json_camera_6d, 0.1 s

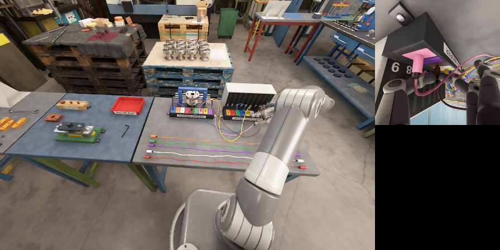R 475 -92 856, -66 6 75, -56 63 -54, 6, tips 0 -16 159, 30 94 177, 0 14 162, -30 94 176. Base. Camera 677, 0 -63 -77
{"arm": {"position": [0.475, -0.092, 0.856], "rotation": [0.505, 0.774, 0.383, -0.557, 0.631, -0.540], "gripper": 0.006, "thumb": [0.000, -0.016, 0.159], "index": [0.030, 0.094, 0.177], "middle": [0.000, 0.014, 0.162], "ring": [-0.030, 0.094, 0.176]}, "base": [0.000, 0.000, 0.000]}

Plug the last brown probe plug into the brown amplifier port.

{"arm": {"position": [0.475, -0.087, 0.862], "rotation": [0.508, 0.774, 0.378, -0.556, 0.629, -0.543], "gripper": 0.000, "thumb": [0.000, 0.009, 0.140], "index": [0.030, 0.094, 0.177], "middle": [0.000, -0.024, 0.131], "ring": [-0.030, 0.094, 0.176]}, "base": [0.000, 0.000, 0.000]}
